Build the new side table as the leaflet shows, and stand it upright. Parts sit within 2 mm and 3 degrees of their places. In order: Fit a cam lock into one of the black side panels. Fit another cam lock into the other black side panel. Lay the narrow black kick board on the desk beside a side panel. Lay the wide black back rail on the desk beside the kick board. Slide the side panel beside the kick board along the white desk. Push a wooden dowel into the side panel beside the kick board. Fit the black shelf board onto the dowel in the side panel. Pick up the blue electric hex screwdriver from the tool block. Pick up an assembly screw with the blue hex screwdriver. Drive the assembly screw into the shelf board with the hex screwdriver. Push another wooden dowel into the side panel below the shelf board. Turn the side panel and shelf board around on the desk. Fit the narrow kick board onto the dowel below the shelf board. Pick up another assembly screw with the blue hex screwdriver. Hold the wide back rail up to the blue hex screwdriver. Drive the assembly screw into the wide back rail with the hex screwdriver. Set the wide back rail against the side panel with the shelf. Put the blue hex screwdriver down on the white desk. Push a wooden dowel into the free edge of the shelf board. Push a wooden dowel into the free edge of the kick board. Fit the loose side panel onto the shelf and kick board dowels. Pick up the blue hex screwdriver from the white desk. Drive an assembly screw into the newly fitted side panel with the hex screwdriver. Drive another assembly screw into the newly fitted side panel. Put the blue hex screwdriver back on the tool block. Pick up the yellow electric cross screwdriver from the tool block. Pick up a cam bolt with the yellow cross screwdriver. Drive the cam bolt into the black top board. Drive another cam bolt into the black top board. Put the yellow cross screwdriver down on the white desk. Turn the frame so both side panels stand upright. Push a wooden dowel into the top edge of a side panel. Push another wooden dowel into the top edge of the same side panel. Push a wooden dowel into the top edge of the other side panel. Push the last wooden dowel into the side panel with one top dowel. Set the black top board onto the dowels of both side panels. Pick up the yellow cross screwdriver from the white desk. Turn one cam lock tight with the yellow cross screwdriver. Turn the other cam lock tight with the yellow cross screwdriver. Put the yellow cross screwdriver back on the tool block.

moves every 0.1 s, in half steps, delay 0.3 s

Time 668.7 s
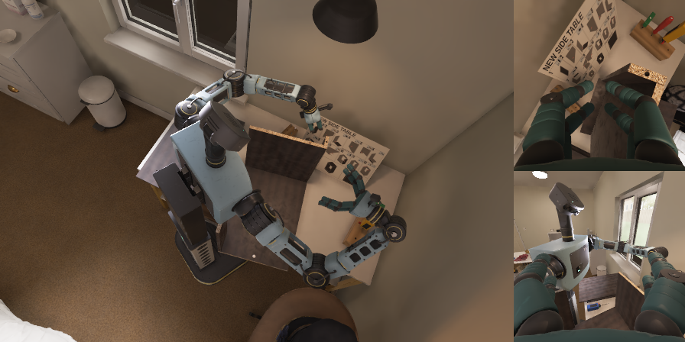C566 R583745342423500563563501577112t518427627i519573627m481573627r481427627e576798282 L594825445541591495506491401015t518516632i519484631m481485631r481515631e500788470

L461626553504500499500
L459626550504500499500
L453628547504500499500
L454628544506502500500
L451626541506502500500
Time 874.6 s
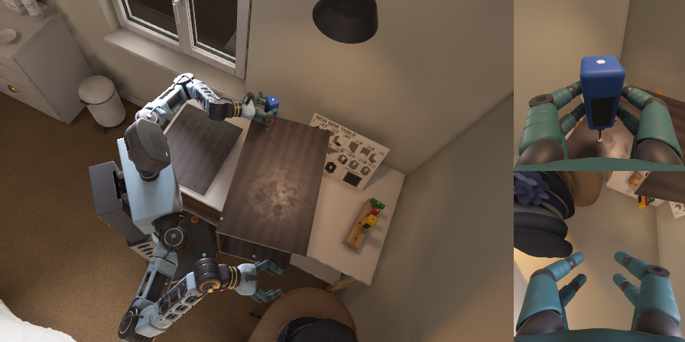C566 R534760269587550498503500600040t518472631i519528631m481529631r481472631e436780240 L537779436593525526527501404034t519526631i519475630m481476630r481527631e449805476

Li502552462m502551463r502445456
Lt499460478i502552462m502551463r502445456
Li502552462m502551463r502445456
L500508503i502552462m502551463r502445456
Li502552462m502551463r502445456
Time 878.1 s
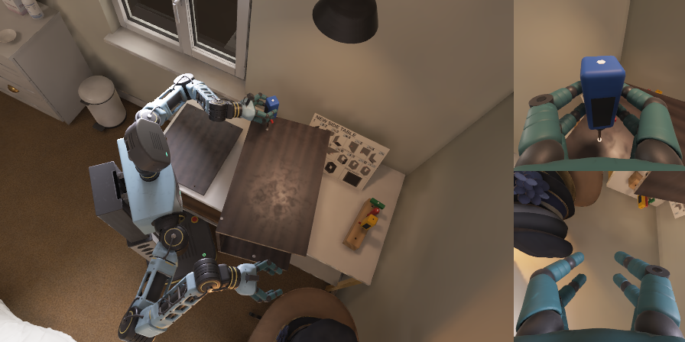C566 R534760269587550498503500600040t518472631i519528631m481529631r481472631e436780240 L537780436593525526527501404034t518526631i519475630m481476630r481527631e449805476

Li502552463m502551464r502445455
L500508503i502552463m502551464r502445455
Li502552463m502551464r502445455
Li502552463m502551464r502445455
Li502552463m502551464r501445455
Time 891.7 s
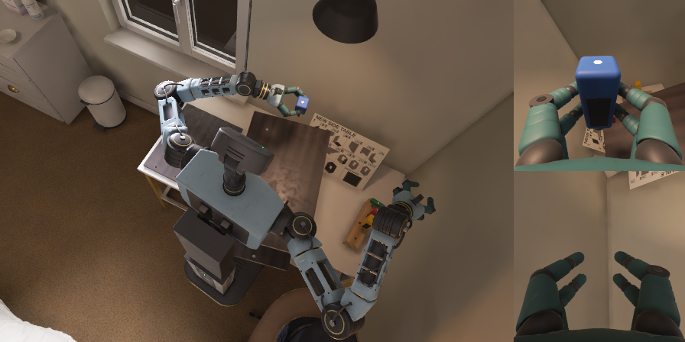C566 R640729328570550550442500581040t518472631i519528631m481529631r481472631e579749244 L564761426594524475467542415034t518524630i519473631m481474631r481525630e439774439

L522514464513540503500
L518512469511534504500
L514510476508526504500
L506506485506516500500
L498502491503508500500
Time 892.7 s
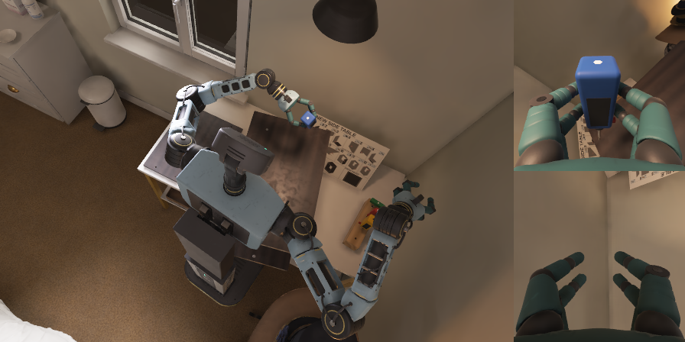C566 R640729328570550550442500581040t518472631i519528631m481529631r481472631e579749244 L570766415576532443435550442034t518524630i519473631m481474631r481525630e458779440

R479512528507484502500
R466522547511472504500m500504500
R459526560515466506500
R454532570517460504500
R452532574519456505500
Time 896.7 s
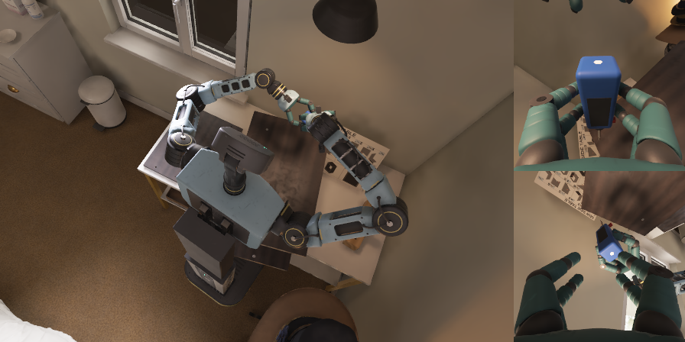C566 R570740399517578560403524497050t518467631i519533631m481533631r481467631e610720309 L570766415576532443435550442034t518524630i519473631m481474631r481525630e458779440

R485518513487512497500
R500534516494506500500
R511540517 Li501554455m501554455r501447463
R511530509
R505516503
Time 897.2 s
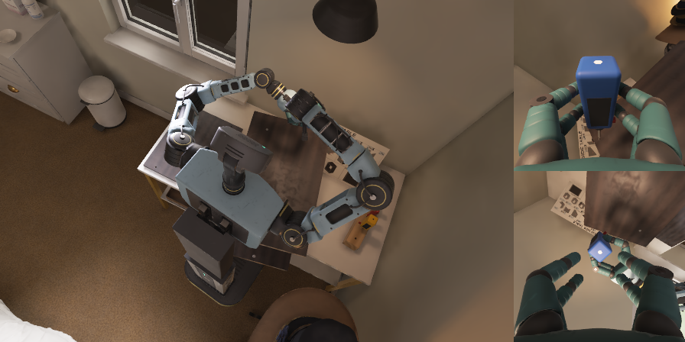C566 R562739402528586542404528506050t518467631i519533631m481533631r481467631e597708323 L570766415576532443435550442034t518524630i519473631m481474631r481525630e458779440

hold
R497500497
Li501554456m501553456r501447462
Li501554456m501553456r501447462
Li501554456m501553456r501447462
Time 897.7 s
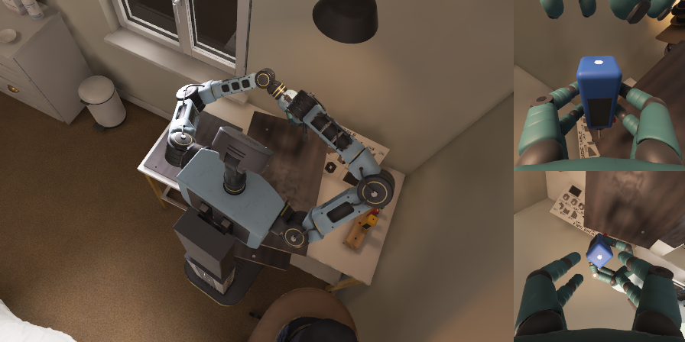C566 R564744404528587541404528506050t518467631i519533631m481533631r481467631e598709325 L570766415576532443435550442034t518524630i519474630m481475631r481525630e458779440

Li501554456m501553456r501447462
R500500497 Li501554456m501553456r501447462
Li501554456m501553456r501447462
R499500498 Li501554456m501553456r501447462
Li501554455m501553455r501447462
hold
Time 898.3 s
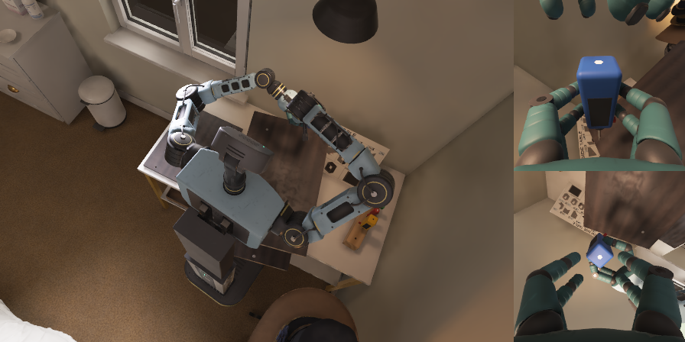C566 R564744404528587541404528506050t518467631i519533631m481533631r481467631e598709325 L570766415576532443435550442034t518524630i519474630m481475631r481525630e458779440

hold
R503510503
R506522508
R509532511
R509536514
R507532512500498500500
R506528510e504506507
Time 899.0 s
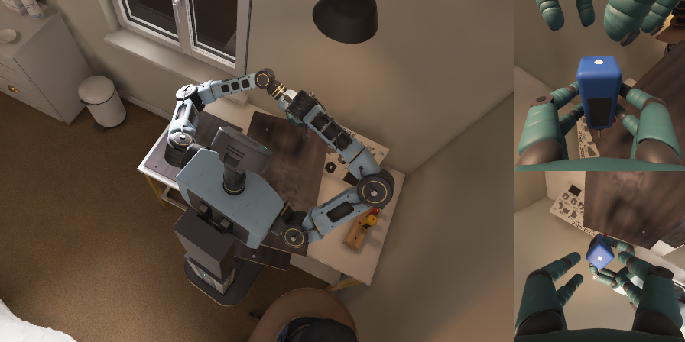C566 R565746405528587541404528506050t518467631i519533631m481533631r481467631e599710326 L570766415576532443435550442034t518524630i519474630m481475631r481525630e458779440

R505524506
R505520506
R505518506
R505518506
R504514505
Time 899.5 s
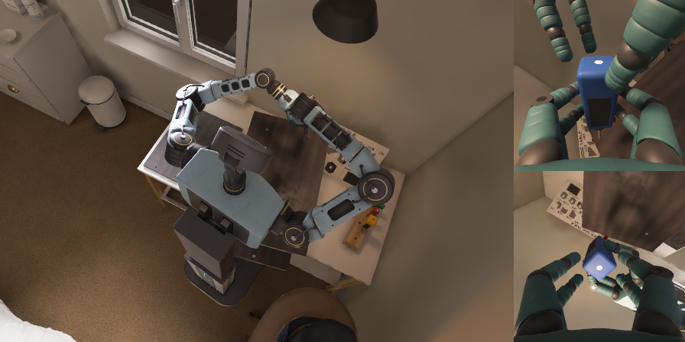C566 R566753408528587541404528505050t518467631i519533631m481533631r481467631e600712327 L570766415576532443435550442034t518524630i519474630m481475631r481525630e458779440

hold
hold
hold
hold
hold
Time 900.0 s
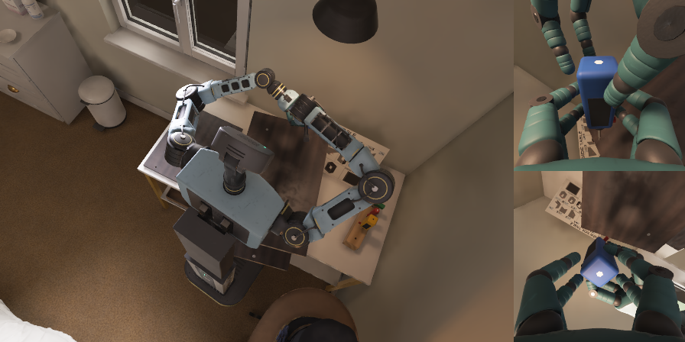C566 R568756410528587541404528505050t518467631i519533631m481533631r481467631e601713328 L570766415576532443435550442034t518524630i519474630m481475631r481525630e458779440

R499498496 Li501554455m501553455r501447462
Li501554455m501553455r501447462
R496498495 Li501554455m501553455r501447462
R496498495 Li501554455m501553455r501447462
Li501554455m501553455r501447462
Li501554455m501553455r501447462
Li501554455m501553455r501447462
Li501554455m501553455r501447462
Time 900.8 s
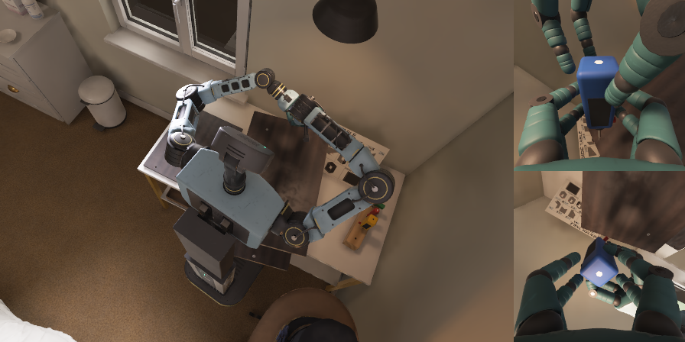C566 R567756410528587541404528505050t518467631i519533631m481533631r481467631e601713328 L570766415576532443435550442034t518524630i519474630m481475631r481525630e458779440

Rt500505500i500495500m500495500r500505500 Li501554455m501553455r501447462
Li501554455m501553455r501447462
Rt500505500i500495500m500495500r500505500 Li501554455m501553455r501447462
Rt500504500i500494500m500495500r500505500 Li501554455m501553455r501447462
Rt500504500i500495500m500495500r500505500 Li501554455m501553455r501447462
Rt500504500i500494500m500495500r500505500 Li501554455m501553455r501447462
Rt500504500i500494500m500495500r500505500 Li501554455m501553455r501447462
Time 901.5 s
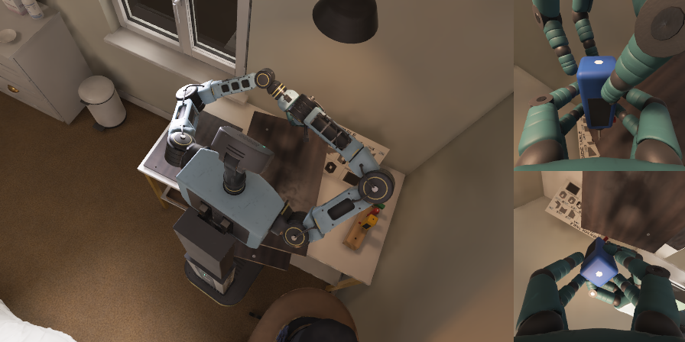C566 R567756410528587541404528505040t518472631i519528631m481528631r481472631e601713328 L570766415576532443435550442034t518524630i519474630m481475631r481525630e458779440

Rt500504500i500494500m500495500r500505500 Li501554455m501553455r501447462
Rt500504500i500494500m500495500r500501500 Li501554455m501553455r501447462
Rt500504501i500494500m500499500 Li501554455m501553455r501447462
Rt500502501i500499500 Li501554455m501553455r501447462
Rt500515494i500476489m500476490r500526490 Li501554455m501553455r501447462
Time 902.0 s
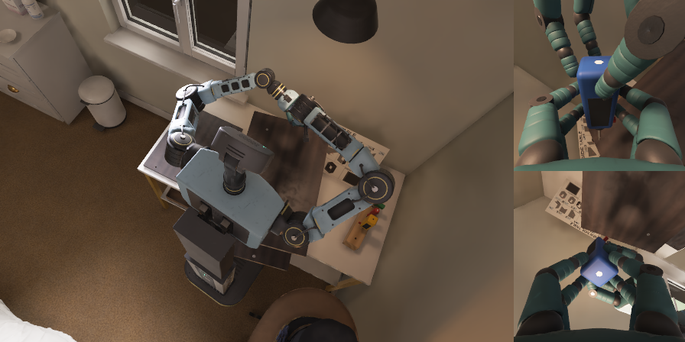C566 R567756410528587541404528505025t518479631i519520632m481522631r481477632e601713328 L570766415576532443435550442034t518525630i519474630m481475631r481525630e458779440

Rt500526486i500460475m500459476r500542476 Li501554455m501553455r501447462
Rt500528484i500458471m500457472r500544472 Li501554455m501553455r501447462
Rt500526486r500542473 Li501554455m501553455r501447462
Rt500528483i500456465m500455467r500545467 Li501554455m501553455r501447462
Rt499531480i500453459m500452461r500548461 Li501554455m501553455r501447462
Rt499534477i500451454m500450455r500551455 Li501554455m501553455r501447462
Li501554455m501553455r501447462
Li501554455m501553455r501447462
Lt500471488i501546470m501546470r501456475
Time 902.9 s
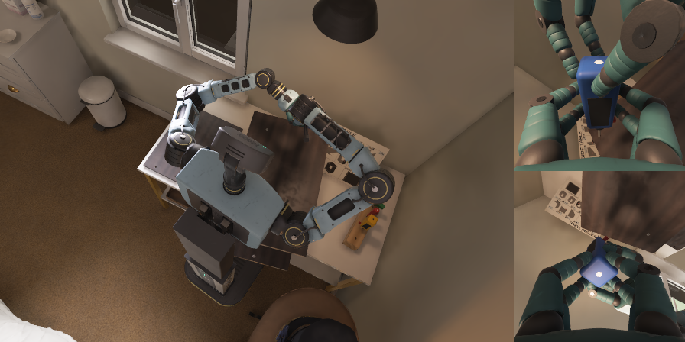C566 R567756410528587541404528505015t520484629i519516630m481518630r481481630e601713328 L570766415576532443435550442035t518525630i519474630m481474631r481526630e458779440

Lt500490497i501519494m501518494r501483495
Lt500501500i500499500m500499500r500501500
Lt500503500i500497500m500497500r500503500
Lt500504500i500495500m500495500r500504500
Rt499531480i500452458m500452459r500549459 Lt500512500i500488500m500487500r500512500
Rt499527484i500456466m500456467r500545467 Lt500513500i500490500m500489500r500513500
Rt498523488i501460472m501460473r501541473 Lt500508501m500493500r500508501
Ri501460472m501460473r501541473 L499500496t500502501r500502501
Ri501460472r501541473
L497500497i500500501r500499500
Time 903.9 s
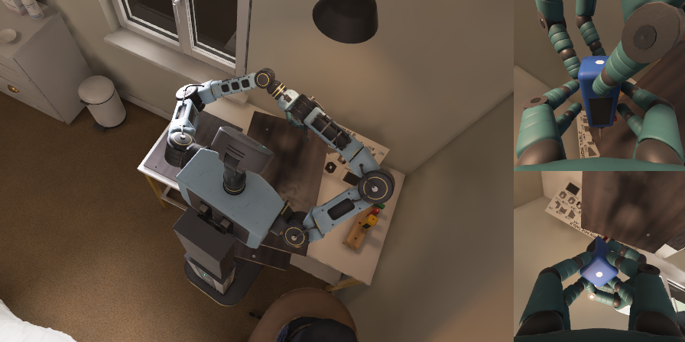C566 R567756410528587541404528505015t520484629i519516630m481518630r481481630e601713328 L570766415576532443435550442058t518537630i519463631m481464631r481537631e458779440

L494498500
L488494505
L481490511
L472488516
L462484524
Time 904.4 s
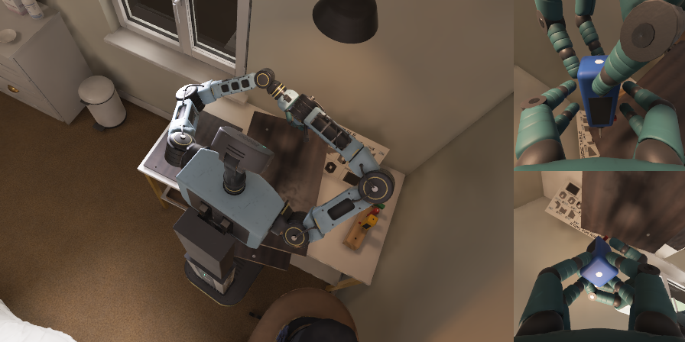C566 R567756410528587541404528505016t519484629i519516630m481518630r481481630e601713328 L570766415576532443435550442062t518539631i519461631m481462631r481539631e458779440

L455480530e469488503
L452478533
L453478531
L459482526
L469486519
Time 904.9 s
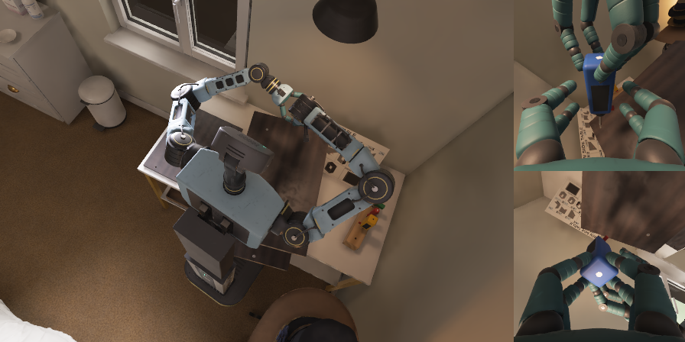C566 R567756410528587541404528505016t519484629i519516630m481518630r481481630e601713328 L564764420576532443436550442062t518539631i519461631m481462631r481539631e454778440

L481490511
hold
hold
hold
hold
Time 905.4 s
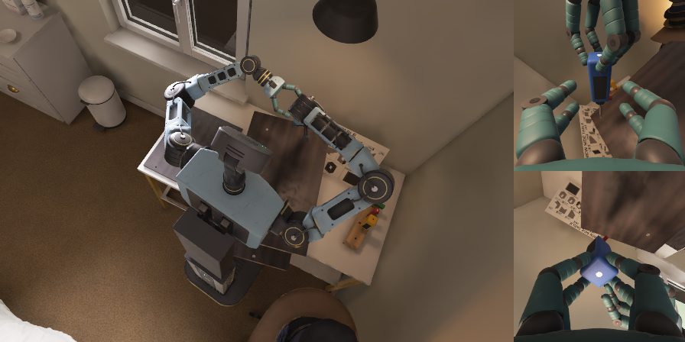C566 R567756410528587541404528505016t519484629i519516630m481518630r481481630e601713328 L557761425576532443436550442062t518539631i519461631m481462631r481539631e448776440

hold
L500500494
Ri501460472m501459473r501541473 L502500493
hold
Ri501460472m501459473r501541473
Ri501460472m501459473r501541473 L499498496
Ri501460472m501459473r501541473
Ri501460472m501459473r501541473
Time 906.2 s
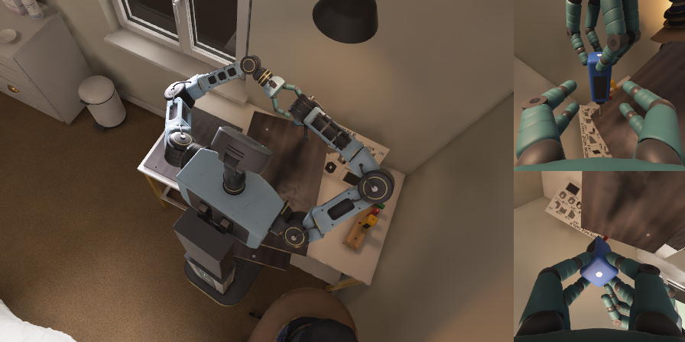C566 R567756410528587541404528505016t519484629i519516630m481518630r481481630e601713328 L557761425576532443435550442062t518539631i519461631m481462631r481539631e448776440

Ri501460472m501459473r501541473
Ri501460472m501459473r501541473
Ri501460472m501459473r501541473
Ri501460472m501459473r501541473
Ri501460472m501459473r501541473
R499496496i501460472m501459472r502541473
R505488491505498503500i502460472m502459472r502541473
R513480481513496510500i502460472m502459472r502541473
R525470474523494518500i502460472m502459472r502541473
R537464466528492524500i502460472m502459472r502541473
R547460466532490528500t499527485i501456466m501455467r501545467
R554460468533490533500t499530482i501453460m501452461r501548461
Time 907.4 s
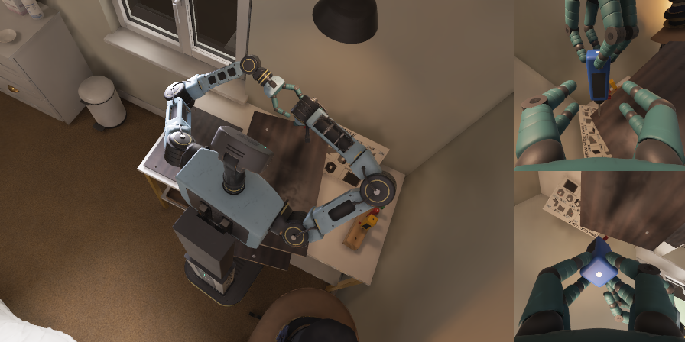C566 R568754409525586545403525505016t519484629i519516630m481518630r481481630e602714326 L557761425576532443435550442062t518539631i519461631m481462631r481539631e448776440

R561466473531490534500t499533478i501451453m501450454r501551454
R567476480528490537500i501451453m501450454r501551454
R577484485526490538500t499533479i501451454m501450454r501550455e530580415
R586494491525490542500i501451454m501450454r501550454e521578422
R600506492520494543500i501451454m501450454r501550454
